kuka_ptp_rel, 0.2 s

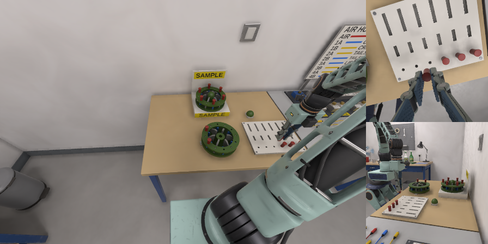R joints 66 29 22 105 -15 48 -37, 346 -362 915, 0 -1 -100, -1 -100 1, 17. Torso joints 330. Base. Camera -3 130 1463, 65 -4 -76, -6 -100 0

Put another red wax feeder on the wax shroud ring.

PTP_REL {A1 -0.99, A2 -6.64, A3 1.52, A4 5.66, A5 2.48, A6 0.60, A7 1.70}
GRIP(0.0)
